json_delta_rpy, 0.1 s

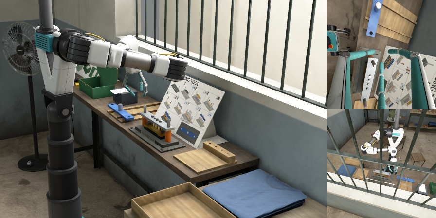R 471 12 192, 33 15 -93, 88 -42 25, 46, tips 0 -30 199, 25 15 199, -25 15 199. Base. Camera -883 -1799 916, 60 72 -34, 77 -64 1

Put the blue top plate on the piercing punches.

{"arm": {"position": {"x": 1.8, "y": 22.5, "z": -5.3}, "rotation": {"roll": -1.5, "pitch": 2.6, "yaw": 1.5}}}
